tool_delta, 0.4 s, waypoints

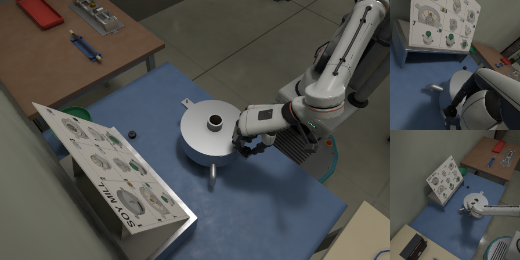R 198 727 424, 0 100 0, -98 0 21, 13, tips 21 42 177, 21 91 179, 9 62 105, -14 57 94, -30 55 84. Base. Camera 888, 3 83 56, 100 -4 0

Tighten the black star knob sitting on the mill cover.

R500500500500500506487t503527490i504473490m500500493r500501494l501501495
